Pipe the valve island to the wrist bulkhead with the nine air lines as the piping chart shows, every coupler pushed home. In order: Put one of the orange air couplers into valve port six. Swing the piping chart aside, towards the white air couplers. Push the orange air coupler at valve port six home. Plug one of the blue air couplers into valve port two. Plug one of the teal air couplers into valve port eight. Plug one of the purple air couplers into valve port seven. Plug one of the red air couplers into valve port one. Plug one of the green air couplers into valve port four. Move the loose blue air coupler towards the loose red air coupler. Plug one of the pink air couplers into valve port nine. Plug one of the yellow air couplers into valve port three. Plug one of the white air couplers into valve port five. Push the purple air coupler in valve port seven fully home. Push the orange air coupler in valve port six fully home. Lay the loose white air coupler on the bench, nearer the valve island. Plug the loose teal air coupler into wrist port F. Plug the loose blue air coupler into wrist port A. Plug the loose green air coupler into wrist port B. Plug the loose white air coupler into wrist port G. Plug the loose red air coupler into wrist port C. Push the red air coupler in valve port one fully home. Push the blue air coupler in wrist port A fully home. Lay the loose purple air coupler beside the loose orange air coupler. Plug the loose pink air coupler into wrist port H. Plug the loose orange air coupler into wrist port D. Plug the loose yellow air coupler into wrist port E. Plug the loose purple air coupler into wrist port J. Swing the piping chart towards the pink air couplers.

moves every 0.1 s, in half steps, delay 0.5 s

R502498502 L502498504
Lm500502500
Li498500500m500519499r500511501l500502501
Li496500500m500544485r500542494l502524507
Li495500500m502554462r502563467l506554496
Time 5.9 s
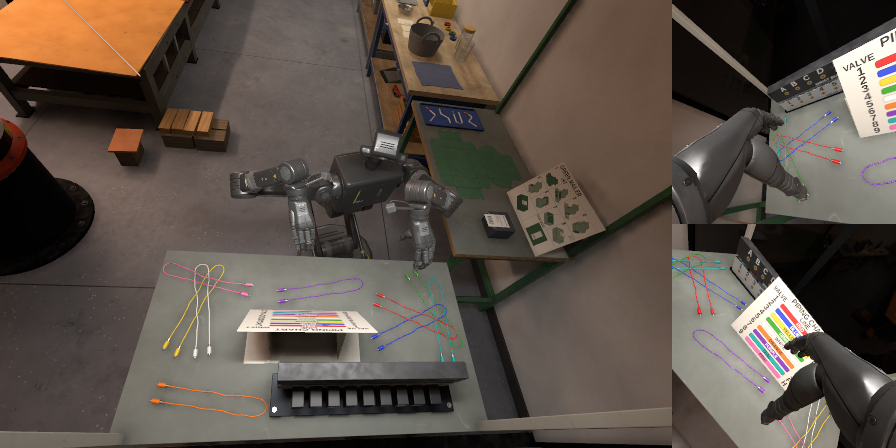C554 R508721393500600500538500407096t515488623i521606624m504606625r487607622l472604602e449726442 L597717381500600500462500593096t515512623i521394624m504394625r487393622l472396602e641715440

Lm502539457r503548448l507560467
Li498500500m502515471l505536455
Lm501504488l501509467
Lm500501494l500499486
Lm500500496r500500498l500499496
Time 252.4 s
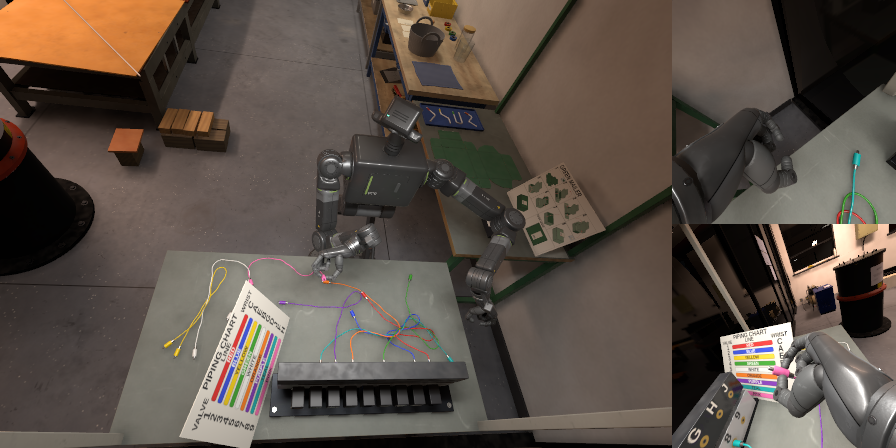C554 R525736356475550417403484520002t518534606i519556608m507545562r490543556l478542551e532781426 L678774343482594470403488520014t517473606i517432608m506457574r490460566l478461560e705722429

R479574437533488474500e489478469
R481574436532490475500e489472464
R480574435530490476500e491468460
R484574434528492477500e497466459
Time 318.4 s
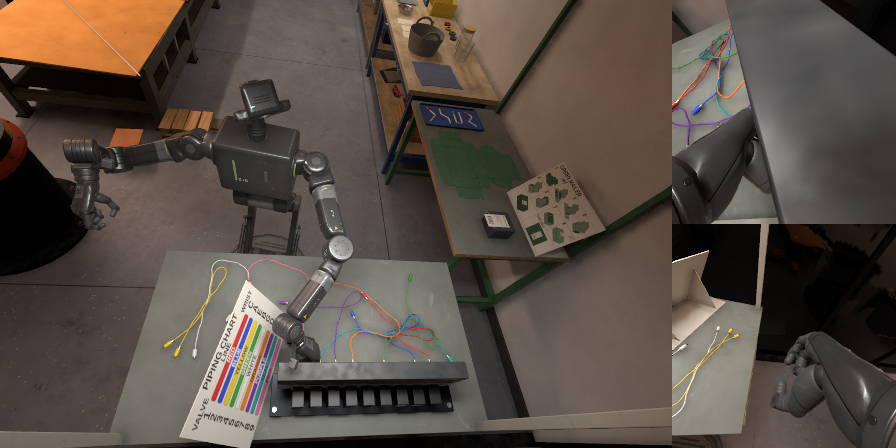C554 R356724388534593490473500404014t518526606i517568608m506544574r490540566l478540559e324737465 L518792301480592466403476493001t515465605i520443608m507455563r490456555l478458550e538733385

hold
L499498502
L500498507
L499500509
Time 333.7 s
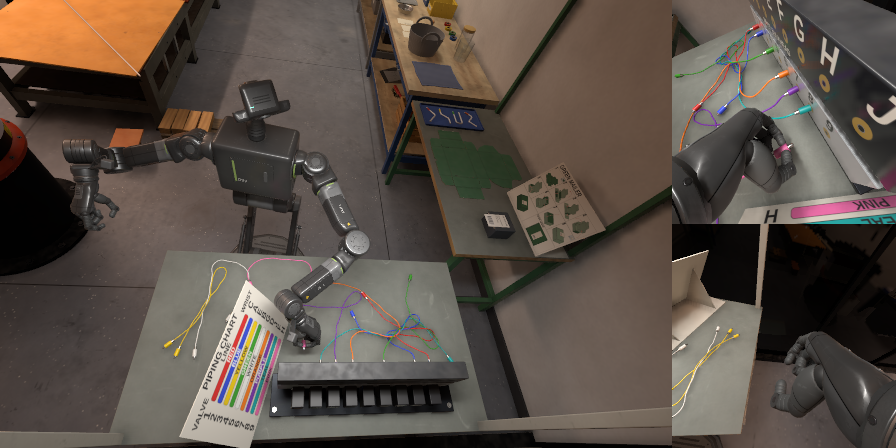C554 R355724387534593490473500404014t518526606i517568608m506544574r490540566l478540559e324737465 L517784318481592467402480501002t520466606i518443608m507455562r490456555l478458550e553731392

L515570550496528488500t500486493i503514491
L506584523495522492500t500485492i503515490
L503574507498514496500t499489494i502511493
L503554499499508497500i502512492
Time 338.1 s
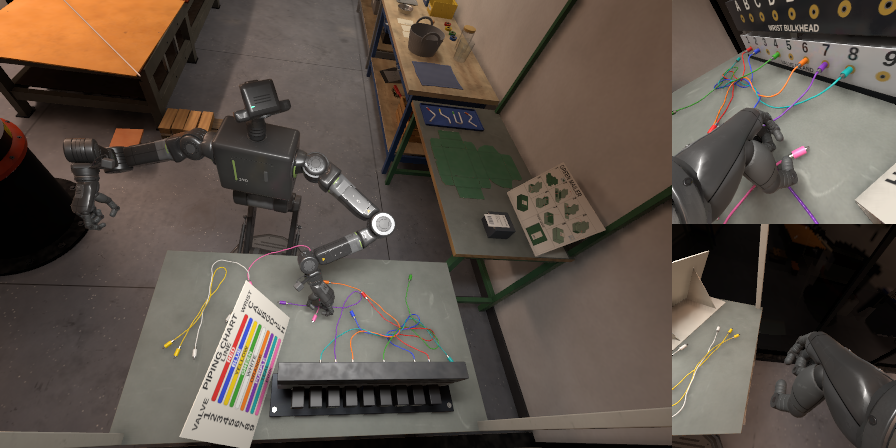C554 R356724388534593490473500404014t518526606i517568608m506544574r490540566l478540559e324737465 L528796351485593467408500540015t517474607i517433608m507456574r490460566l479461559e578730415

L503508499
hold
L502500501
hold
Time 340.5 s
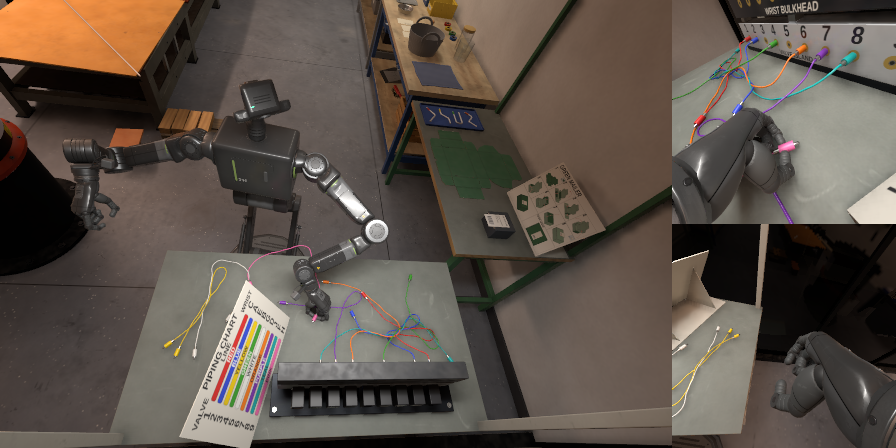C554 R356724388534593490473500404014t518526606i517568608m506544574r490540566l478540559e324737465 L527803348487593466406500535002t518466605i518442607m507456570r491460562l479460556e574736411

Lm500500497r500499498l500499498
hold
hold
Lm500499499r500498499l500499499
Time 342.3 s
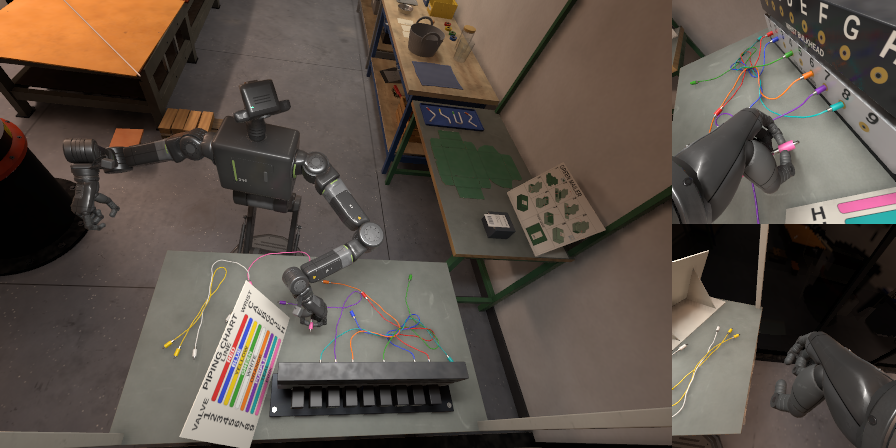C554 R355724388534593490473500404014t518526606i517568608m506544574r490540566l478540559e324737465 L521782332483592466402482501002t518466606i518442607m507455562r490457556l478458551e563730398

L505524467
L504512483
L503504495t502487493i502514491
Lt501491496i501510495
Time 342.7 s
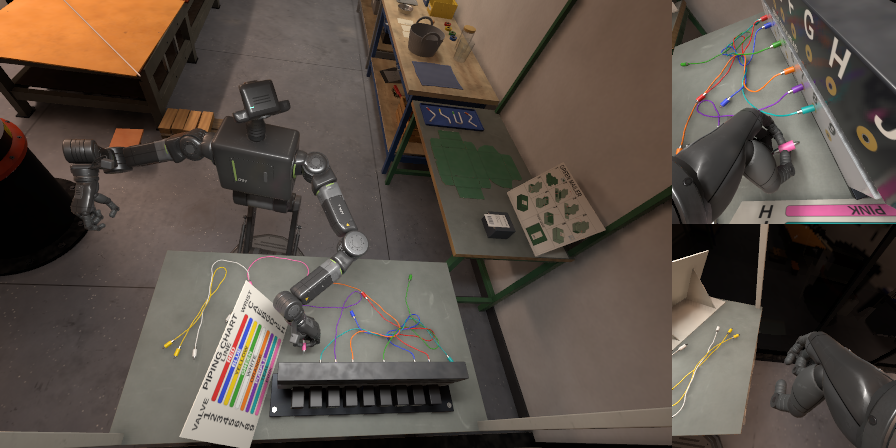C554 R355724387534593490473500404014t518526606i517568608m506544574r490540566l478540559e324737465 L517787315481591464404476490002t518466606i519443607m507455562r490457556l478458551e550732390

Lt501494497i500508496
Li501508496
hold
L504500498
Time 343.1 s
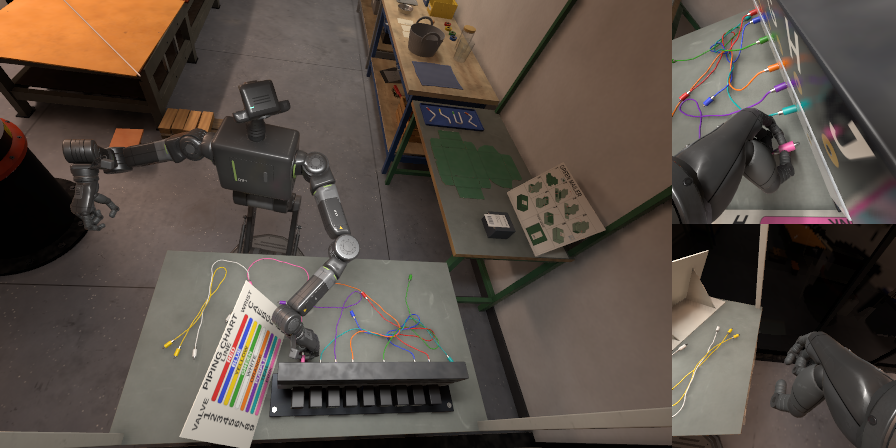C554 R355724387534593490473500404014t518526606i517568608m506544574r490540566l478540559e324737465 L517792308481591464404476489002t517466606i519444608m507455562r490457556l478458551e544734388

L507500490
L507498485
L505496484
L502498487
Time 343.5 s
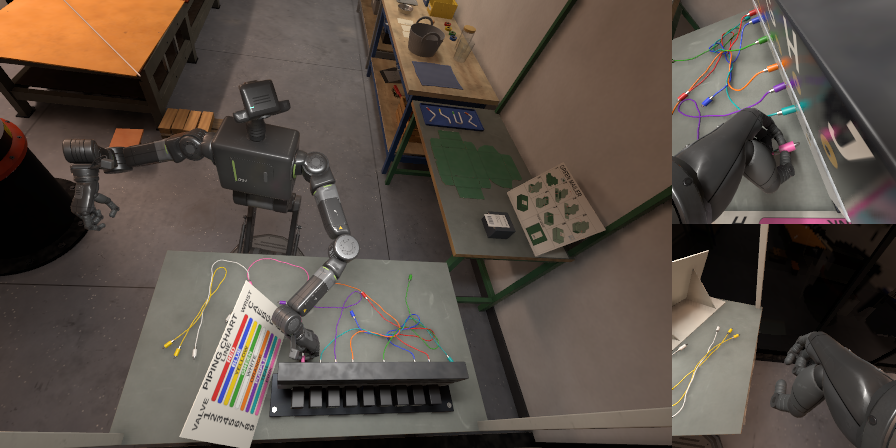C554 R355724388534593490473500404014t518526606i517568608m506544574r490540566l478540559e324737465 L517792308481591464404476489002t518466606i518443608m507455562r490457556l478458551e544734388

L502498487
L502498487
L498494484t502493497i502509495
L496494483t503491496i502511493
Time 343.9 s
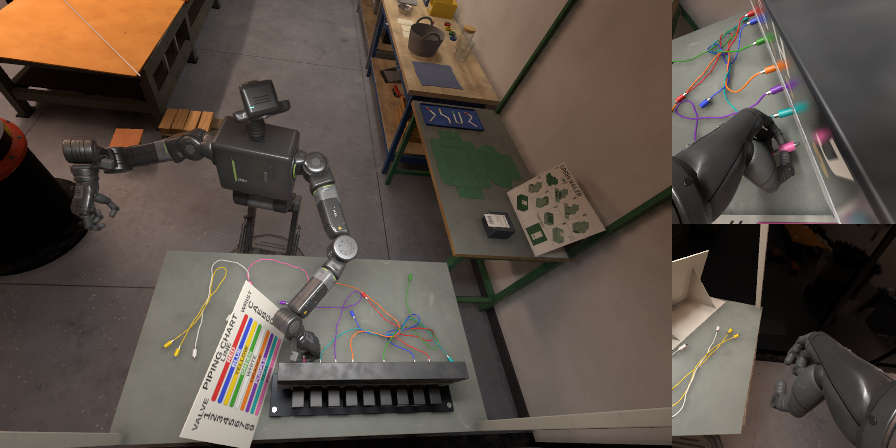C554 R355724387534593490473500404014t518526606i517568608m506544574r490540566l478540559e324737465 L518792306481591464404476489002t518466606i518443608m507455562r490457556l478458551e543734387

L495498485500502500500t503490495i502512492
L497498486t503488494i503514491
L499494487t503486493i502515490
L501494491t504485492i501517489
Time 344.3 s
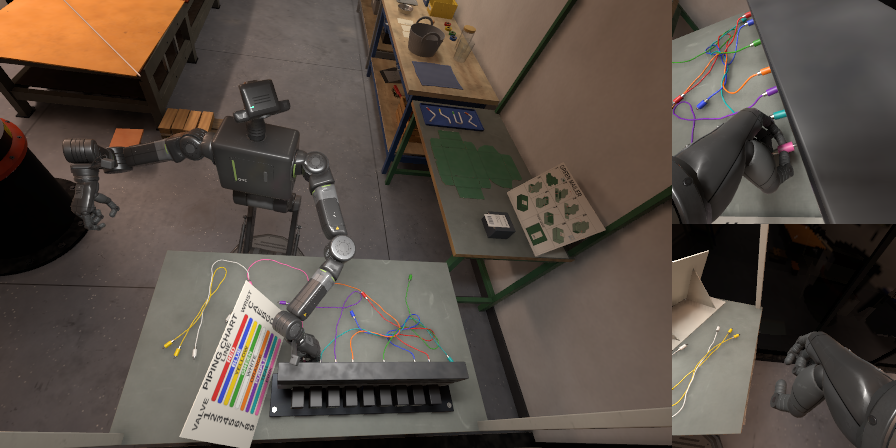C554 R355724388534593490473500404014t518526606i517568608m506544574r490540566l478540559e324737465 L518792304481591464404476489002t516466606i518443608m507455562r490457556l478458551e540734386

L504496493
L504500493i503516489
L502504494
hold
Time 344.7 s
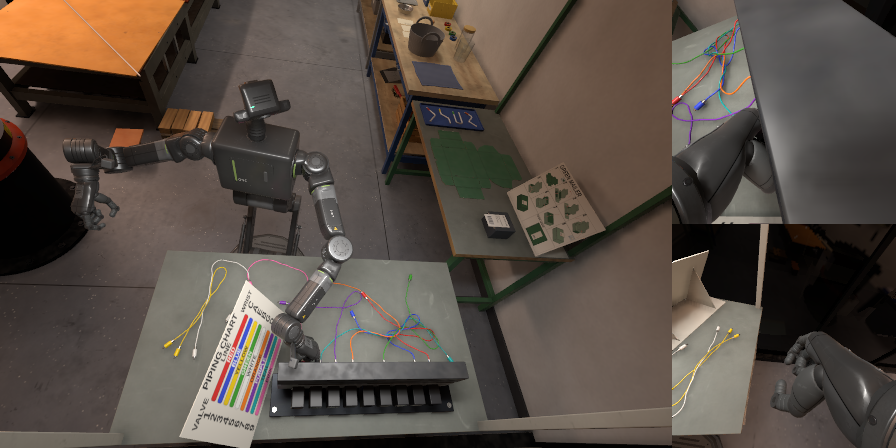C554 R355724388534593490473500404014t518526606i517568608m506544574r490540566l478540559e324737465 L518792302481592464403476489002t516466606i521443608m507455562r490457556l478458551e538734385

L502500494
hold
hold
L502498489
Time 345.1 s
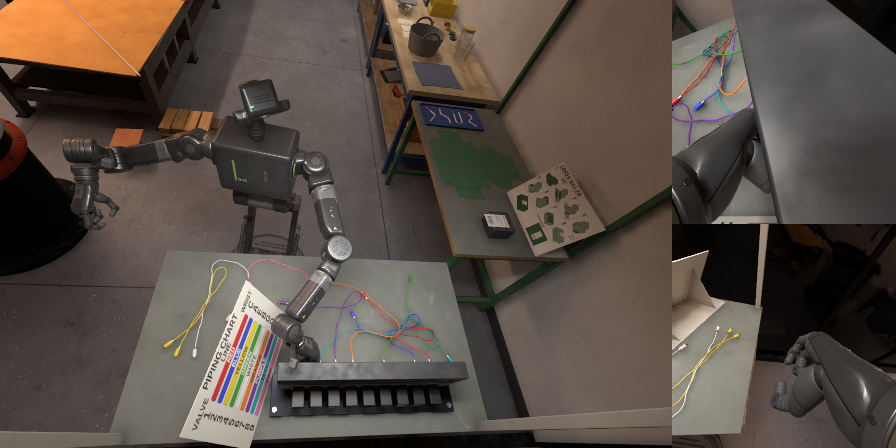C554 R355724388534593490473500404014t518526606i517568608m506544574r490540566l478540559e324737465 L517792301481591464403476490002t516466606i518443608m507455562r490457556l478458551e537733385

L504498486
hold
L504498486
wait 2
L503498499e506492499
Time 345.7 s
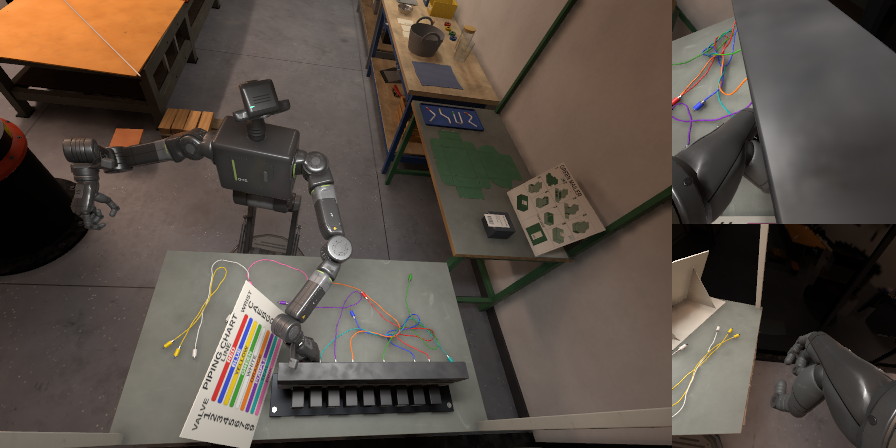C554 R355724388534593490473500404014t518526606i517568608m506544574r490540566l478540559e324737465 L517792301481591464403476490002t516466606i518443608m507455562r490457556l478458551e537733385

L503500507
L503500509
hold
L503500507
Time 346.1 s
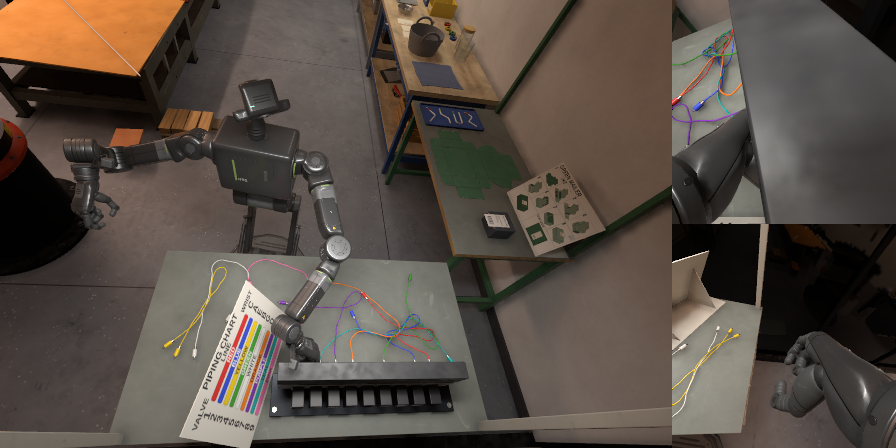C554 R355724388534593490473500404014t518526606i517568608m506544574r490540566l478540559e324737465 L518792301481592464403476490002t516466606i518443608m507455562r490457556l478458551e536733385

hold
hold
hold
Lt503488494i503512492
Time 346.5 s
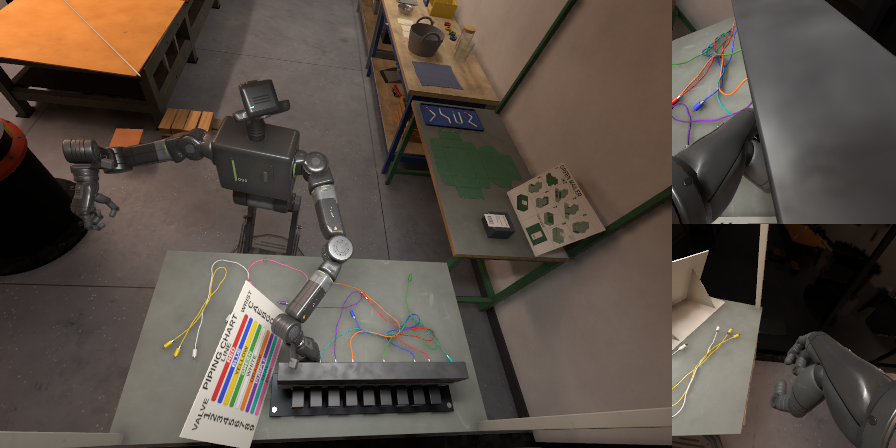C554 R355724387534593490473500404014t518526606i517568608m506544574r490540566l478540559e324737465 L517792301481591464403476490002t518466606i518444608m507455562r490457556l478458551e538733385

L503500502t501496499i501504498
Lt500501500i500499500
L504500501
L504500501t500502500i500498500
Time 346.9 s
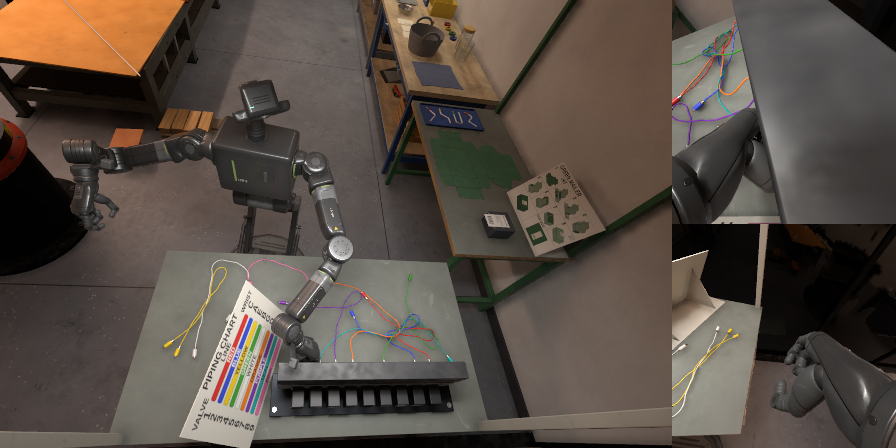C554 R355724387534593490473500404014t518526606i517568608m506544574r490540566l478540559e324737465 L517792301481591464403476490002t518466606i519444608m507455562r490457556l478458551e538733385

L503498502t500503500i500498500
L504492505t500506500i499493500m500501502r500501501l500501501
L505484508t499509500i499491499m500501506r500500503
L506470516500502500500t499505500m500500507r500501504l500501504
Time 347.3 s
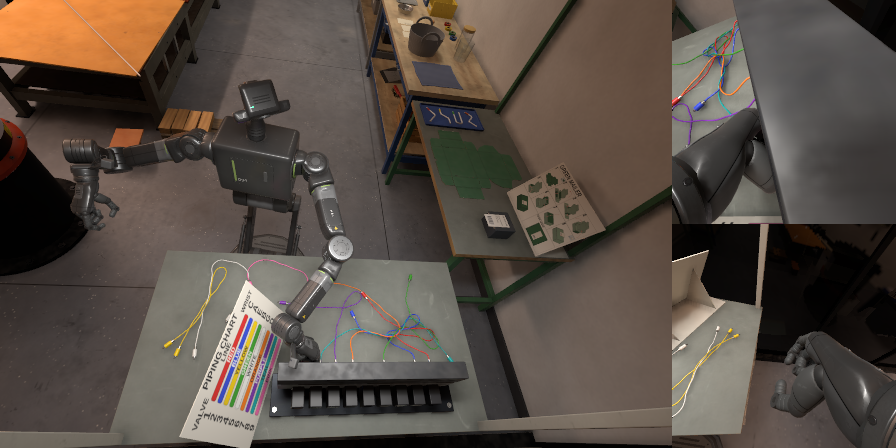C554 R355724388534593490473500404014t518526606i517568608m506544574r490540566l478540559e324737465 L518792302481591464403476490004t518467607i518443608m507455562r490457556l478458551e538733385

L508458529499506497500t499500500m500500506r501503505l501503505
L506450547499514494500m499500505r500502506l501502506
L500450562501524491500m499501504
L494454572500532488500r500500502l500499503
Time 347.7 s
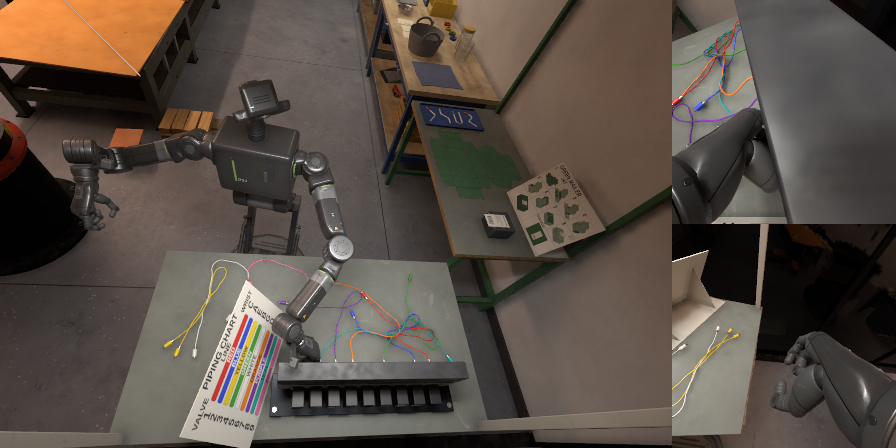C554 R355724387534593490473500404014t518526606i517568608m506544574r490540566l478540559e324737465 L518791302481592464403476490011t518472606i518438608m507456564r490457557l478459551e539733385

L494460572502534487500m500500502r500500502e560478529
L493466562500528488500
L495474544500520493500
L496486524501512496500
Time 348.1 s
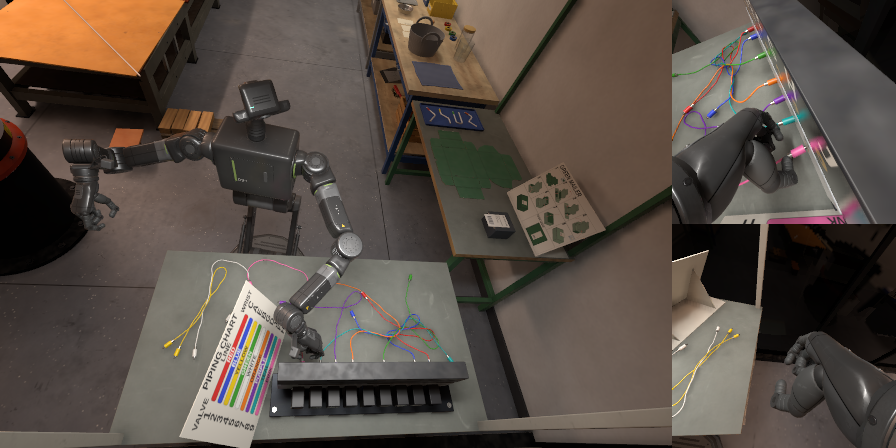C554 R355724387535593490473500404014t518526606i517568608m506544574r490540566l478540559e324737465 L519783308481592465402479496015t517474606i517432607m506456572r490460563l478461557e546730388

L501496510501506498500
hold
hold
hold
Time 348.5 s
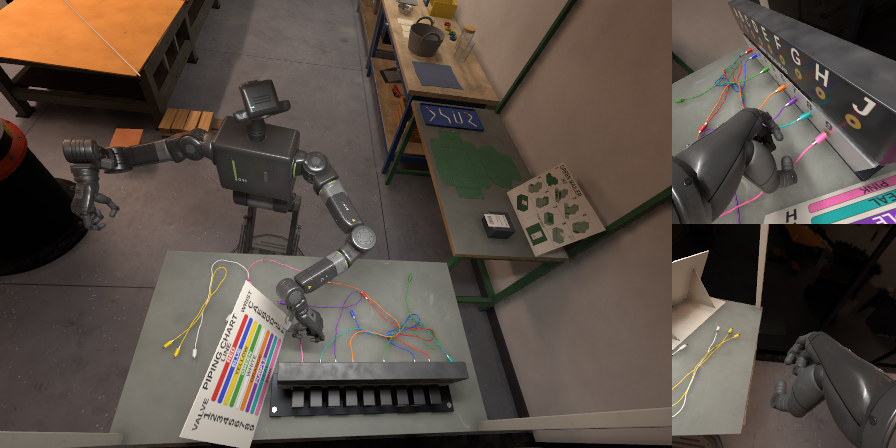C554 R355724388534593490473500404014t518526606i517568608m506544574r490540566l478540559e324737465 L517776321482593468402487516015t517474606i517432607m506456574r490460566l478461559e557727393

L502508487499492504500t500499500i500501500
L504520472502482508500t500495499i500504499m500500498r500500499l501500499
L507534457501474513500t500499500i500501500m501500500r500501500l501500500
L506540451500470514500t501495499i501504499m500500499r500500499l501500499
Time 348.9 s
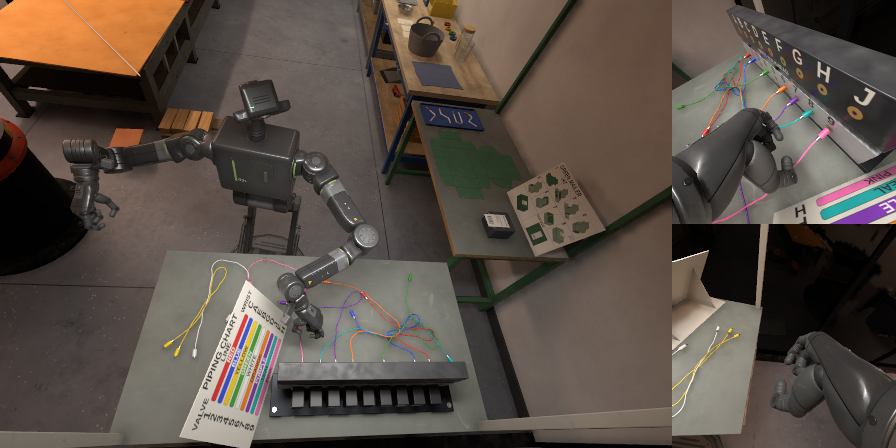C554 R355724388534593490473500404014t518526606i517568608m506544574r490540566l478540559e324737465 L517775323482594469403488519015t517474606i517432607m506456574r490459566l478460559e560726395

L504544450498470513500t500501501i500500501m500500501r500500501l500500501
L502544456498474511500t500499500i500502500r500499500l500501500
L499538468498484506500t500502501i500499501r500500501
L498530482t500501500i500499500
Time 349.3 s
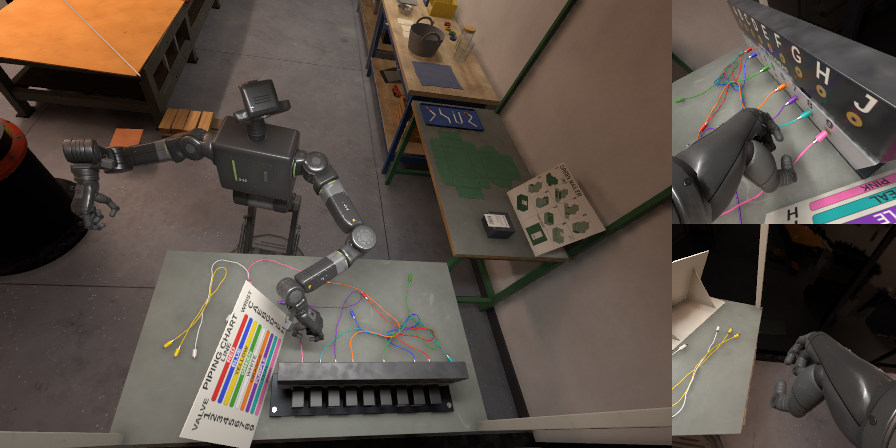C554 R355724388534593490473500404014t518526606i517568608m506544574r490540566l478540559e324737465 L517778320481593469402484512011t517471606i517434607m506456573r490460565l479460559e558727394

L498524489499498502500
L497520491
L497516493e489500495
L498512496
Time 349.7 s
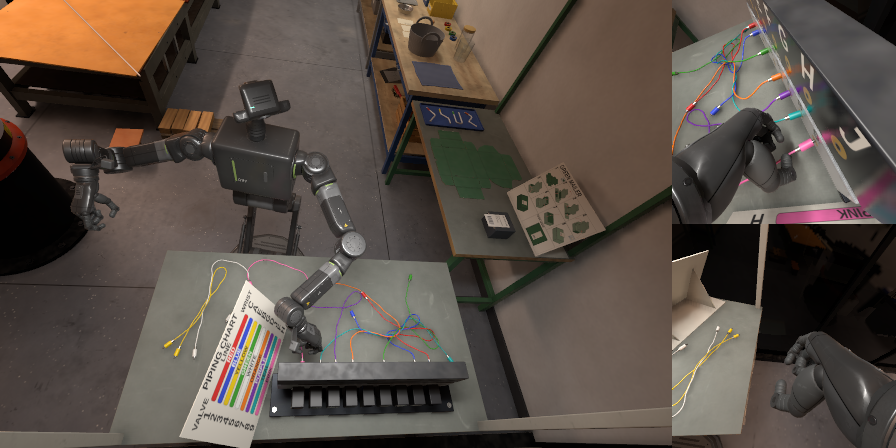C554 R355724387534593490473500404014t518526606i517568608m506544574r490540566l478540559e324737465 L518786310480591465403476494009t517470606i518436607m506457574r490459566l479461559e549731390

L501506498
hold
hold
hold
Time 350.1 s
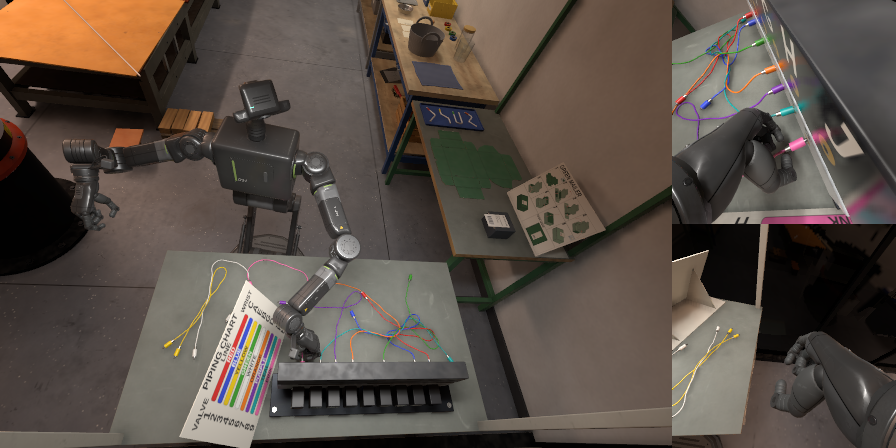C554 R355724388534593490473500404014t518526606i517568608m506544574r490540566l478540559e324737465 L517792307480591464403475492011t517471606i518434608m506456574r490460566l479461559e545734388

hold
Lt500497500i500503500
Lt500495500i500505500
hold
Li500505500
Li501505500
Lt500499500i501505500
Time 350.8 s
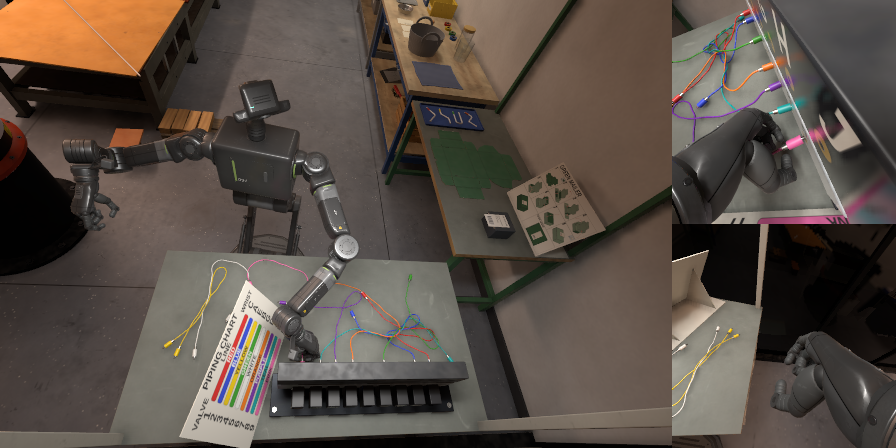C554 R355724388534593490473500404014t518526606i517568608m506544574r490540566l478540559e324737465 L516793307480591464403475492011t517471606i518434608m506456574r490460566l479461559e544734388

Lt500498500i501505500
Lt500497500i500505500
Lt500497500i499499500
L499498502t501496497i501505497m500500499r500500499l500499500
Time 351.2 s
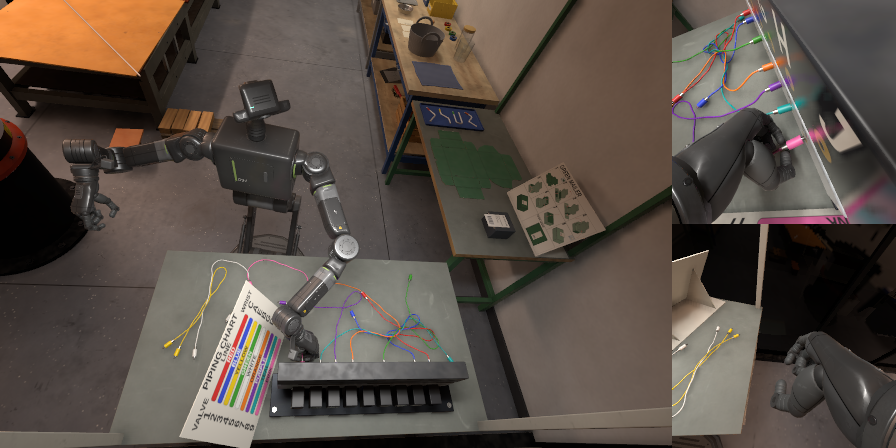C554 R355724387534593490473500404014t518526606i517568608m506544574r490540566l478540559e324737465 L516793307480591464403475492004t517467606i518440608m506457574r490460566l479461559e544734388

Lt501490493i502511492m500500497r500500497l500499498
Lt502486491i503516490l501500497
Lt502485491m500500497r500500497l501499497
Lt501486492m500500497r500500497l501499498
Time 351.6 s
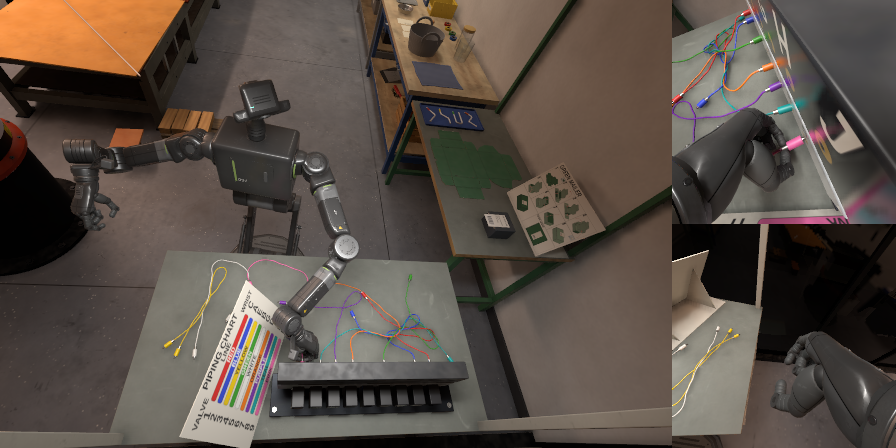C554 R355724388534593490473500404014t518526606i517568608m506544574r490540566l478540559e324737465 L517793307480591464403475492000t517465607i519445609m506457574r490460566l479461559e544734388

Lm500500497r500500497l500500498
Li502515491m500500497r500500497l500500498
hold
Lt502486492m500500497r500499497l500499498
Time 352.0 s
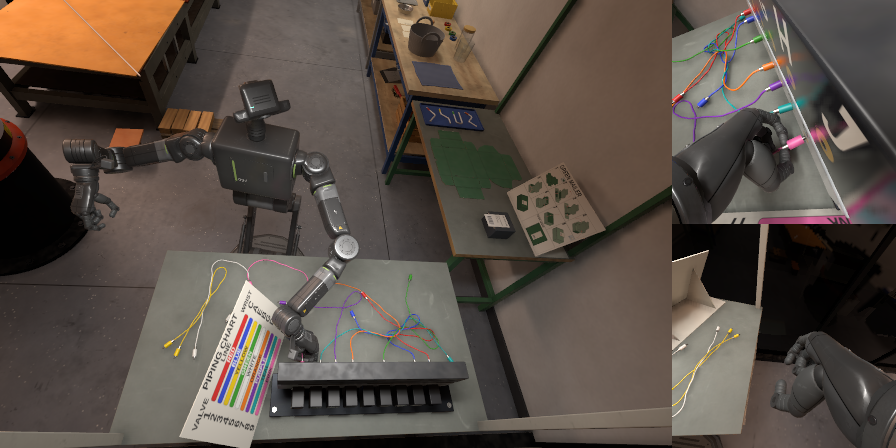C554 R355724388534593490473500404014t518526606i517568608m506544574r490540566l478540559e324737465 L516793307480591464403475492000t518463605i523446607m506456572r490460564l479461557e544734388

L502498501
L506498499m500500497l500499498
L507498497m500499498r500499498
L508498495
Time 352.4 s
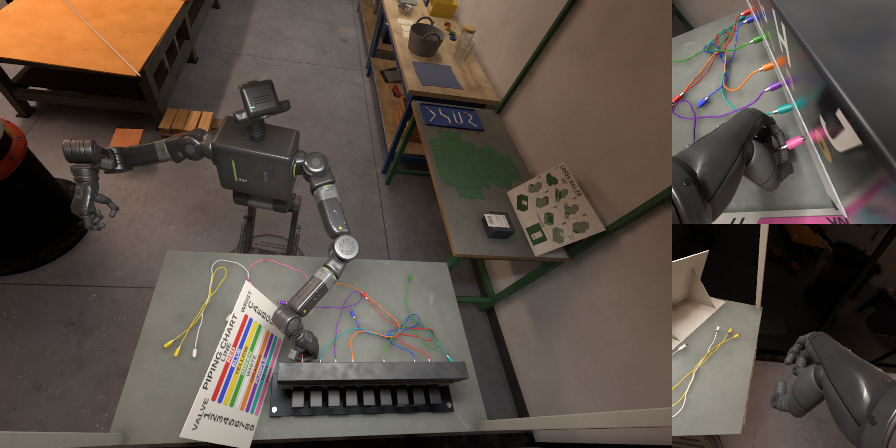C554 R355724387534593490473500404014t518526606i517568608m506544574r490540566l478540559e324737465 L516793307480591464403475492000t518463605i520446607m506456568r490460560l479460554e544734388

L504498493
L504498493m500499499r499498499
L503496492
L501494491
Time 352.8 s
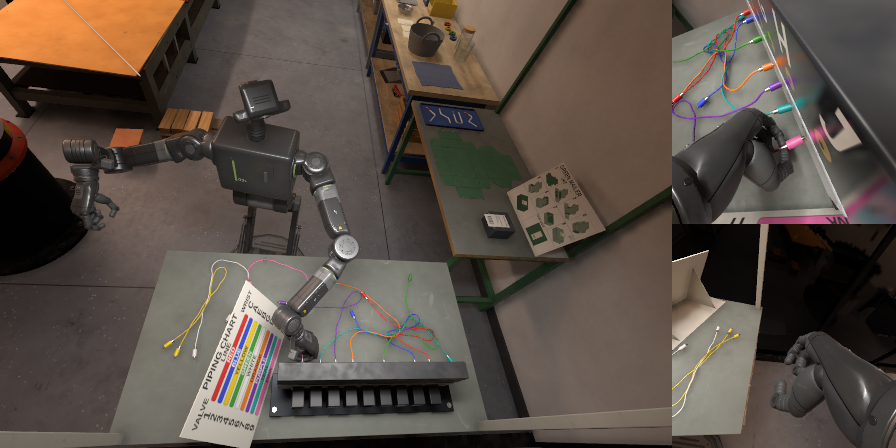C554 R355724388534593490473500404014t518526606i517568608m506544574r490540566l478540559e324737465 L516793307480591464403475492000t518463605i519446608m506456565r490459557l478459552e544734388

L498494492
L495498492
L497500491
L501500491t503488494i503513492
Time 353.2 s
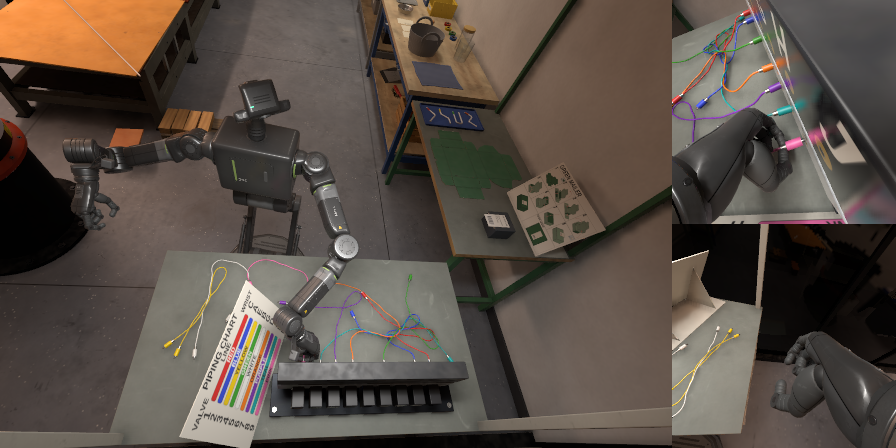C554 R355724388534593490473500404014t518526606i517568608m506544574r490540566l478540559e324737465 L517793306480591464403475492000t516462604i519446608m506455563r490458556l478459551e543734388

L504498491
L505496489
L503494488t503486493i503514491
L500492488
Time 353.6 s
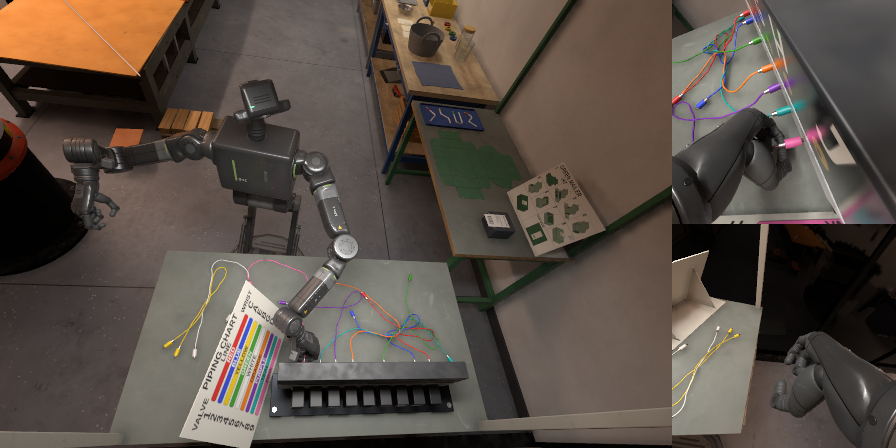C554 R355724388534593490473500404014t518526606i517568608m506544574r490540566l478540559e324737465 L517793306480591464403475492000t517459603i520450606m506455562r490457556l478459551e543734387

Lt504486492i503514490
L501494491t504486491i503515489
hold
hold
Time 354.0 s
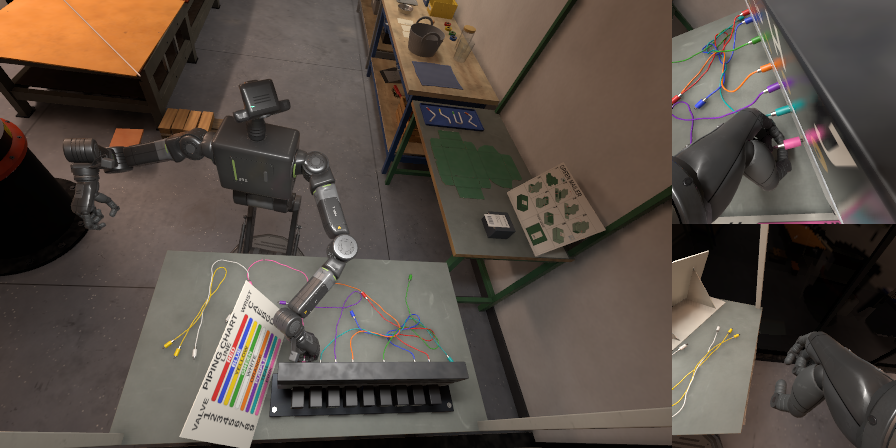C554 R355724388534593490473500404014t518526606i517568608m506544574r490540566l478540559e324737465 L517794306480591464403475492000t516459604i519450607m506455562r490457556l478459551e542734387

Li503515489
hold
hold
L502494497t504488492i503513490m500501502r500500501
L503494502t503497498i500502496m500501505r500500503l500500501
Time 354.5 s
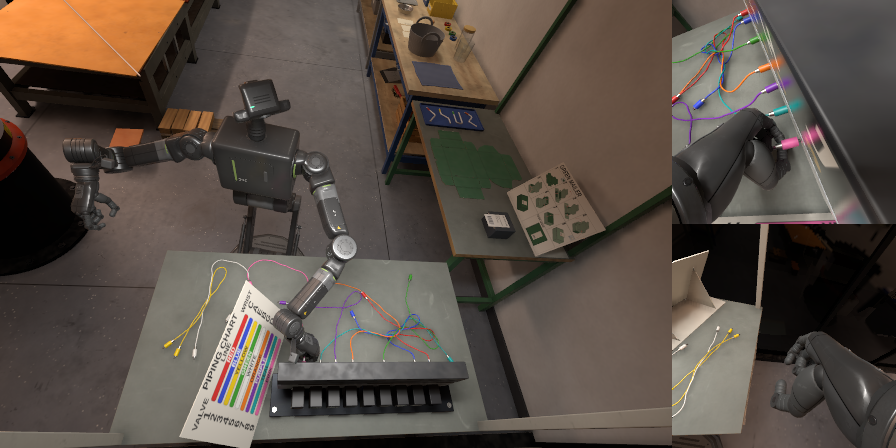C554 R355724388534593490473500404014t518526606i517568608m506544574r490540566l478540559e324737465 L517794305480591464403475492000t515458605i520450608m506454562r490457556l478459551e542734387

L504492505t502508500i498489500m500500507r500501505l501502506
L503492507t502512501i498486500m500501510r500502505l501502507
Lt502513502i498487500m500501510
L502498504i499492500r500500502l500500503
Lt500503500i500497500m500500502r500500502
L501500503498500499500i500501500r500500502
L501498503487498498500t500499500r500500502
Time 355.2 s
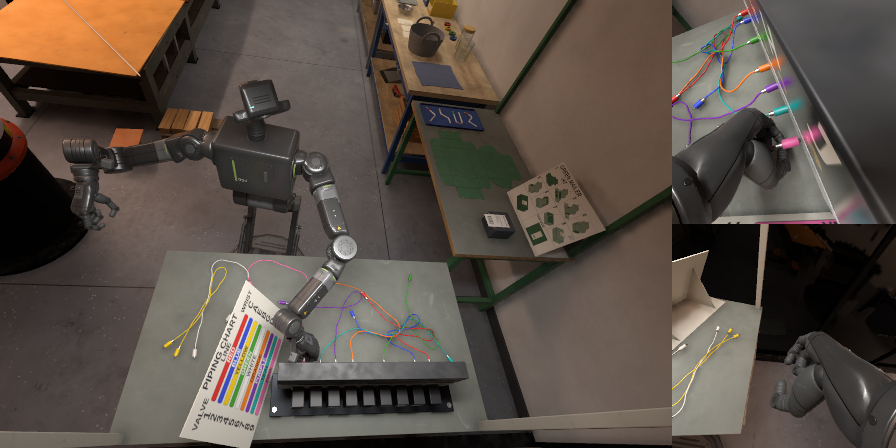C554 R355724388534593490473500404014t518526606i517568608m506544574r490540566l478540559e324737465 L517794305480591464403475492000t516460605i519446608m506456565r490457559l478459553e542734387

L502498504478496497500i500501500r500500502
L503498502479496499500r500501501
Lr500501501
L502498501
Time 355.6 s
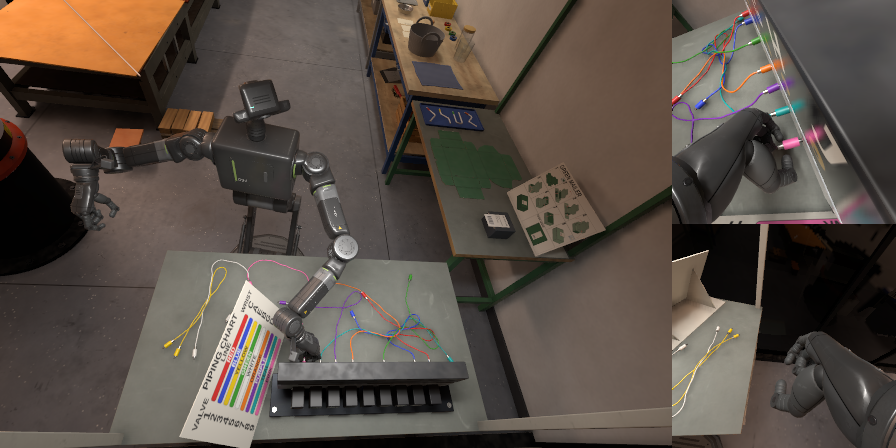C554 R355724388534593490473500404014t518526606i517568608m506544574r490540566l478540559e324737465 L517793306480591464403475492013t518473607i517433608m507457575r490458563l478461559e543734387

hold
hold
hold
hold
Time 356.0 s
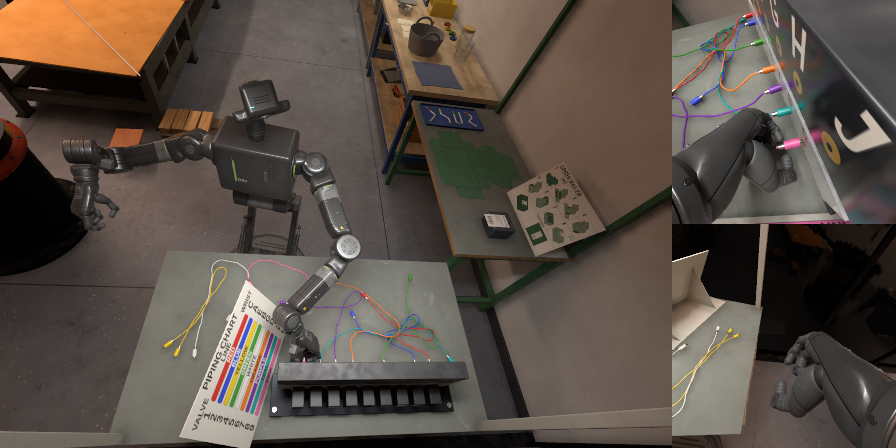C554 R355724387534593490473500404014t518526606i517568608m506544574r490540566l478540559e324737465 L517793305482587454403476493011t518472607i517434608m507457575r490459565l478461559e546735389

hold
hold
hold
hold
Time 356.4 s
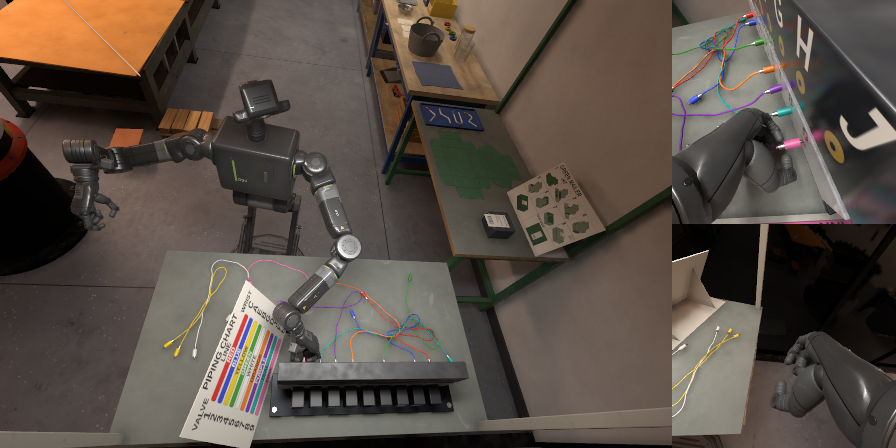C554 R355724387534593490473500404014t518526606i517568608m506544574r490540566l478540559e324737465 L517793305482586453403476493011t518471607i517434608m507457575r490460566l478461559e546736389

hold
hold
hold
hold
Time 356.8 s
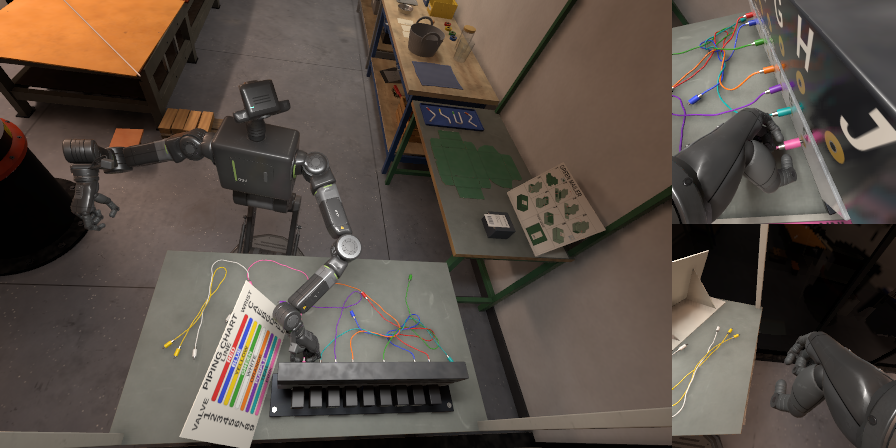C554 R355724388534593490473500404014t518526606i517568608m506544574r490540566l478540559e324737465 L517793305482586453403476493011t518471607i517434608m507457575r490460566l478461559e546736389

hold
hold
hold
hold
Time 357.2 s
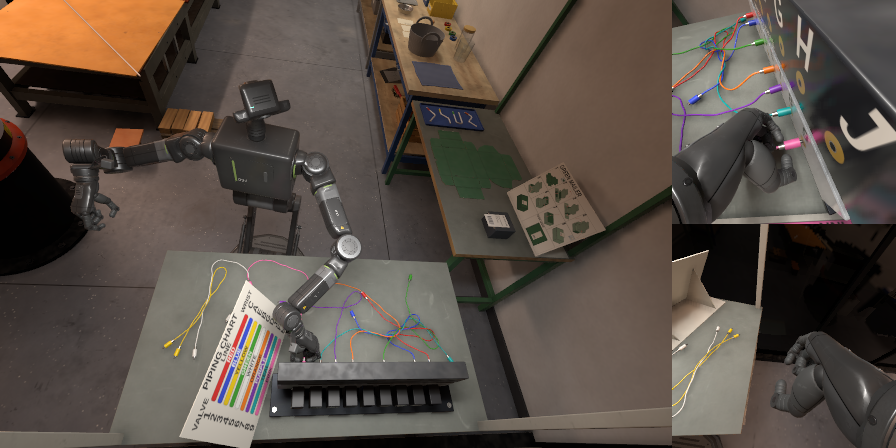C554 R355724388534593490473500404014t518526606i517568608m506544574r490540566l478540559e324737465 L517793305482586453403476493011t518471607i517434608m507457575r490460566l478461559e546736389

hold
hold
hold
hold
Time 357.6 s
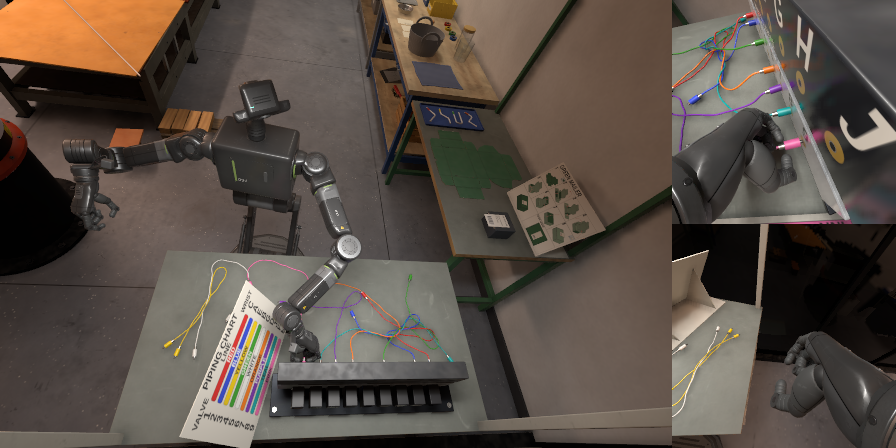C554 R355724388534593490473500404014t518526606i517568608m506544574r490540566l478540559e324737465 L517793305482586453403476493011t518471607i517434608m507457575r490460566l478461559e546736389

hold
hold
hold
hold
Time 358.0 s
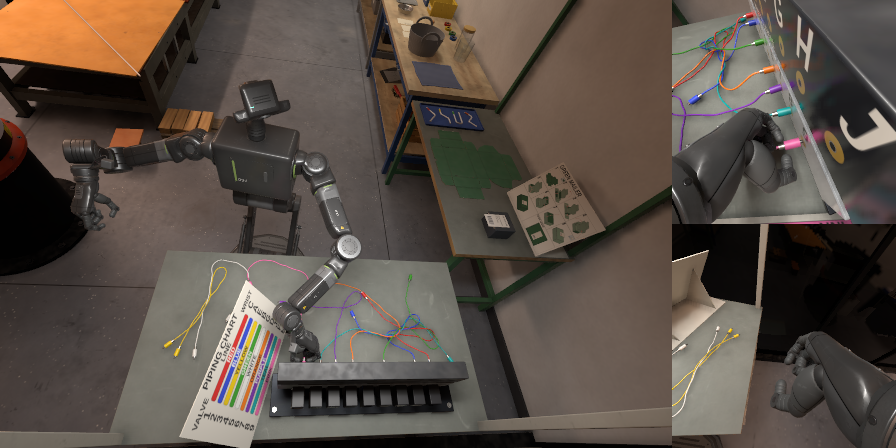C554 R355724388534593490473500404014t518526606i517568608m506544574r490540566l478540559e324737465 L517793305482586453403476493011t518471607i517434608m507457575r490460566l478461559e546736389

hold
hold
hold
hold
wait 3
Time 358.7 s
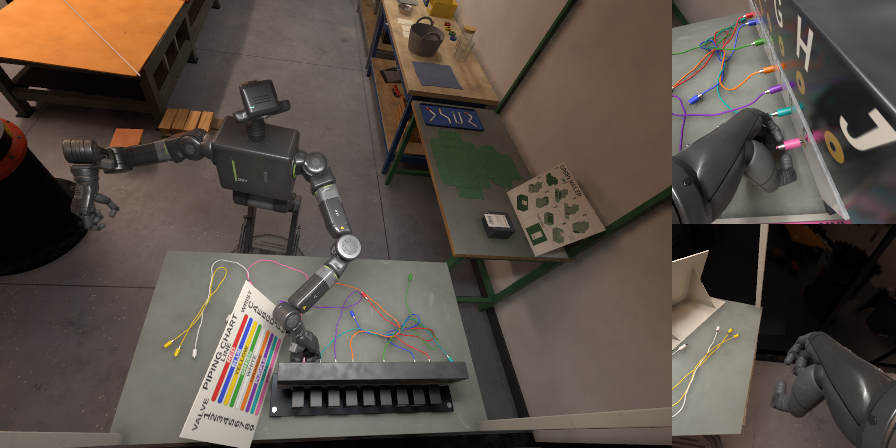C554 R355724388534593490473500404014t518526606i517568608m506544574r490540566l478540559e324737465 L517793305482586453403476493011t518471607i517434608m507457575r490460566l478461559e546736389

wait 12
L501498498
L503498495502500501500
L503496492503502499500
L504496491504502501500
